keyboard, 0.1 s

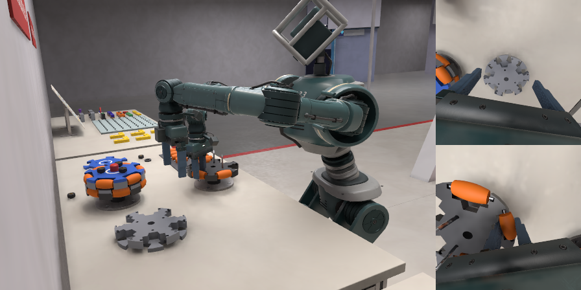R -81 418 1192, 0 100 0, -56 0 -83, 28. L -132 305 942, -1 100 0, 45 1 -90, 110. Base. Camera 480, -1 26 97, 100 4 0

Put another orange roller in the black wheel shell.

R> z14
